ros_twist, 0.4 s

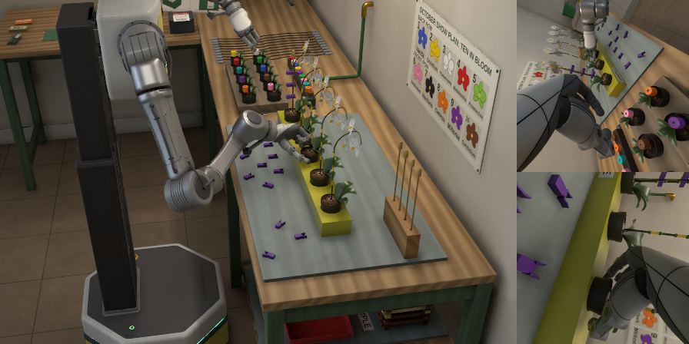R 556 -174 77, 70 -45 -55, 54 84 0, 46, tips 12 8 133, 16 93 134, 7 48 71, -11 45 63. L 462 378 220, 50 4 -87, -8 100 0, 13, tips 16 -30 123, 18 -71 124, 7 -47 80, -11 -44 71. Base. Camera 133 -1901 1163, 12 83 -54, 99 -16 -2

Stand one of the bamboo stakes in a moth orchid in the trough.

right_twist: {linear: {x: -0.006, y: 0.003, z: 0.001}, angular: {x: 0.00, y: 0.00, z: 0.00}}
right_gripper: {position: 0.055}
right_thumb: {thumb_x: -0.001, thumb_y: -0.007, thumb_z: 0.000}
right_index: {index_x: 0.000, index_y: 0.008, index_z: 0.000}
right_middle: {middle_x: 0.000, middle_y: 0.000, middle_z: 0.014}
right_ring: {ring_x: 0.000, ring_y: -0.003, ring_z: 0.010}
left_twist: {linear: {x: 0.000, y: 0.000, z: 0.000}, angular: {x: 0.00, y: 0.00, z: 0.00}}
left_gripper: {position: 0.012}
left_thumb: {thumb_x: 0.000, thumb_y: 0.000, thumb_z: 0.000}
left_index: {index_x: 0.000, index_y: 0.000, index_z: 0.000}
left_middle: {middle_x: 0.000, middle_y: 0.000, middle_z: 0.000}
left_ring: {ring_x: 0.000, ring_y: 0.000, ring_z: 0.000}
cmd_vel: {linear: {x: 0.000, y: 0.000}, angular: {z: 0.000}}
